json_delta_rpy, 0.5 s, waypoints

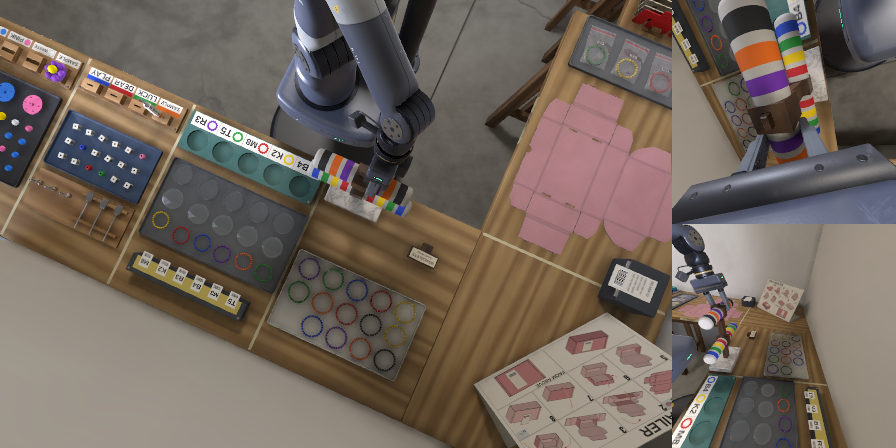R 272 220 279, 34 0 -94, -94 -2 -34, 43. Base. Camera 441 212 1108, -6 -4 -100, -43 91 -1

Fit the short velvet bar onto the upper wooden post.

{"arm": {"position": {"x": 0.0, "y": 0.0, "z": -12.0}, "rotation": {"roll": 0.1, "pitch": -0.3, "yaw": -0.4}, "grip": 0.31}, "base": {"forward": 0.6, "left": -0.4, "turn_left": 0.0}}
